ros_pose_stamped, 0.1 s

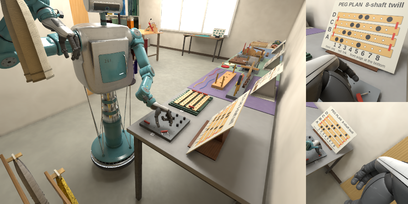R 356 -333 432, 0 0 -100, 95 30 0, 33, tips 15 23 124, 24 71 125, 6 70 125. L 616 -1 51, 58 -37 -72, -54 -84 0, 36, tips 15 -12 125, 15 -81 125, 6 -44 74. Base. Camera 1041 -543 595, -60 62 -50, 70 71 4
right_pose: {position: {x: 0.3557, y: -0.3331, z: 0.4317}, orientation: {x: -0.593, y: -0.805, z: -0.002, w: 0.001}}
right_gripper: {position: 0.0328}
right_thumb: {thumb_x: 0.0147, thumb_y: 0.0228, thumb_z: 0.1244}
right_index: {index_x: 0.0238, index_y: 0.0707, index_z: 0.1251}
right_middle: {middle_x: 0.0061, middle_y: 0.0705, middle_z: 0.1252}
left_pose: {position: {x: 0.6162, y: -0.0008, z: 0.0514}, orientation: {x: 0.892, y: -0.259, z: 0.356, w: 0.106}}
left_gripper: {position: 0.0355}
left_thumb: {thumb_x: 0.0152, thumb_y: -0.0121, thumb_z: 0.1245}
left_index: {index_x: 0.0153, index_y: -0.0814, index_z: 0.1251}
left_middle: {middle_x: 0.0064, middle_y: -0.0438, middle_z: 0.0741}
base: {forward: 0.0000, left: 0.0000, turn_left: 0.000}

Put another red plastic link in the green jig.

right_pose: {position: {x: 0.3563, y: -0.3299, z: 0.4325}, orientation: {x: -0.593, y: -0.805, z: -0.001, w: -0.001}}
right_gripper: {position: 0.0327}
right_thumb: {thumb_x: 0.0148, thumb_y: 0.0225, thumb_z: 0.1245}
left_pose: {position: {x: 0.6167, y: 0.0014, z: 0.0510}, orientation: {x: 0.892, y: -0.258, z: 0.356, w: 0.107}}
left_thumb: {thumb_x: 0.0152, thumb_y: -0.0123, thumb_z: 0.1245}
left_index: {index_x: 0.0154, index_y: -0.0816, index_z: 0.1251}
left_middle: {middle_x: 0.0063, middle_y: -0.0434, middle_z: 0.0747}
base: {forward: 0.0010, left: 0.0025, turn_left: -0.004}
